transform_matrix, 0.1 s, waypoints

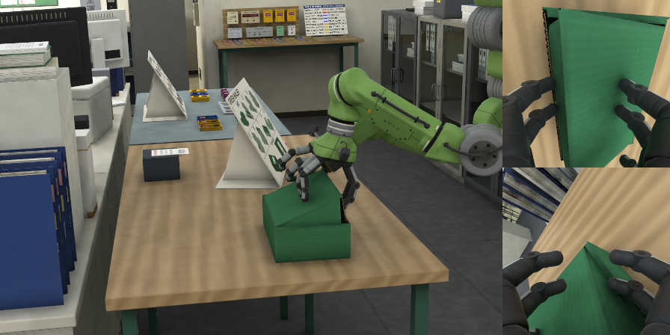R 619 -118 113, 83 0 -55, -42 -65 -64, 47, tips 18 -31 130, 18 32 130, -18 32 131, -18 -32 130. L 554 27 110, 24 0 -97, 97 1 24, 72, tips 19 45 145, 18 -43 146, -18 -43 146, -18 45 145. Base. Camera 814 1576 605, -6 -96 -26, -100 7 -4
right matrix: 0.359 -0.417 0.835 0.619 -0.762 -0.648 0.005 -0.118 0.539 -0.638 -0.550 0.113; gripper: 0.047; thumb: 0.018 -0.031 0.130; index: 0.018 0.032 0.130; middle: -0.018 0.032 0.131; ring: -0.018 -0.032 0.130
left matrix: -0.009 0.970 0.241 0.554 1.000 0.009 0.001 0.027 -0.001 0.241 -0.970 0.110; gripper: 0.072; thumb: 0.019 0.045 0.145; index: 0.018 -0.043 0.146; middle: -0.018 -0.043 0.146; ring: -0.018 0.045 0.145
base: 0.000 0.000 0.000

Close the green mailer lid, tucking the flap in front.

right matrix: 0.355 -0.418 0.836 0.626 -0.765 -0.644 0.003 -0.138 0.538 -0.641 -0.548 0.134; thumb: 0.018 -0.032 0.130; middle: -0.018 0.041 0.133; ring: -0.018 -0.031 0.130
left matrix: -0.008 0.998 0.063 0.547 1.000 0.008 0.005 0.027 0.004 0.063 -0.998 0.098; gripper: 0.067; thumb: 0.019 0.042 0.146; index: 0.018 -0.043 0.145; middle: -0.018 -0.043 0.145; ring: -0.018 0.041 0.146
